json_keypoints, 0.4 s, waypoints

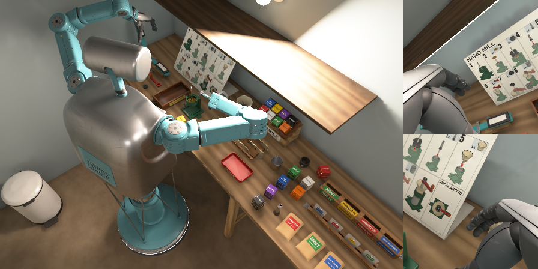R 514 -136 921, 8 41 -91, 99 -15 2, 68, tips 15 5 125, 23 89 126, 7 88 126. L 494 263 1201, 0 0 -100, -100 0 0, 96, tips 15 12 123, 21 -106 124, 4 -106 125. Base. Camera -390 -663 2069, 49 33 -81, 56 -83 -1
{"right": {"points": [503.6, -184.4, 1030.2, 470.1, -128.9, 920.0, 557.2, -142.5, 922.0], "thumb": [15.4, 5.3, 125.1], "index": [23.4, 89.1, 125.7], "middle": [6.6, 88.0, 125.6]}, "left": {"points": [494.4, 263.4, 1321.4, 436.4, 263.3, 1201.4, 552.4, 263.3, 1201.4], "thumb": [15.2, 12.0, 123.1], "index": [21.2, -105.7, 124.2], "middle": [4.1, -106.2, 125.3]}, "base": [0.0, 0.0, 0.000]}

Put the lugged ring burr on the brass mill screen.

{"right": {"points": [514.7, -284.5, 1044.3, 484.1, -234.9, 930.5, 567.6, -263.5, 929.8], "thumb": [15.4, 4.7, 125.0], "index": [23.8, 89.0, 125.7], "middle": [6.6, 88.3, 125.3]}}
